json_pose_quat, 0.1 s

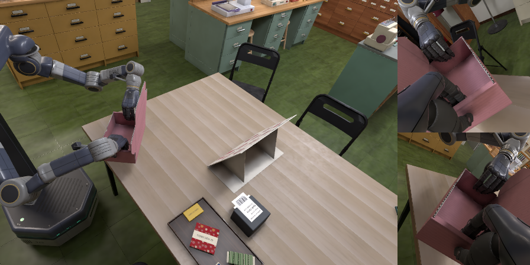R 542 -126 158, 0 13 -99, 1 99 13, 4, tips 15 33 123, 20 52 125, 4 53 125, -13 53 122, -29 54 109. L 545 104 157, -1 -14 -99, 2 99 -14, 4, tips 15 -35 123, 20 -54 125, 4 -54 125, -13 -55 122, -28 -56 109. Base. Camera 823 -775 992, 7 70 -71, 99 2 11
{"right": {"position": [0.542, -0.126, 0.158], "rotation": [0.001, 0.003, 0.998, 0.067], "gripper": 0.004, "thumb": [0.015, 0.033, 0.123], "index": [0.020, 0.052, 0.125], "middle": [0.004, 0.053, 0.125], "ring": [-0.013, 0.053, 0.122], "little": [-0.029, 0.054, 0.109]}, "left": {"position": [0.545, 0.104, 0.157], "rotation": [0.002, -0.009, -0.997, 0.072], "gripper": 0.004, "thumb": [0.015, -0.035, 0.123], "index": [0.020, -0.054, 0.125], "middle": [0.004, -0.054, 0.125], "ring": [-0.013, -0.055, 0.122], "little": [-0.028, -0.056, 0.109]}, "base": [0.000, 0.000, 0.000]}

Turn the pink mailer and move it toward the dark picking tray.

{"right": {"position": [0.543, -0.128, 0.158], "rotation": [0.001, 0.007, 0.998, 0.066], "gripper": 0.000, "thumb": [0.016, 0.051, 0.117], "index": [0.020, 0.039, 0.120], "middle": [0.004, 0.048, 0.123], "ring": [-0.012, 0.050, 0.121], "little": [-0.027, 0.052, 0.109]}, "left": {"position": [0.546, 0.105, 0.157], "rotation": [0.001, -0.007, -0.997, 0.072], "gripper": 0.000, "thumb": [0.017, -0.051, 0.117], "index": [0.020, -0.041, 0.119], "middle": [0.004, -0.050, 0.123], "ring": [-0.012, -0.051, 0.121], "little": [-0.027, -0.054, 0.108]}, "base": [0.025, -0.046, 0.074]}
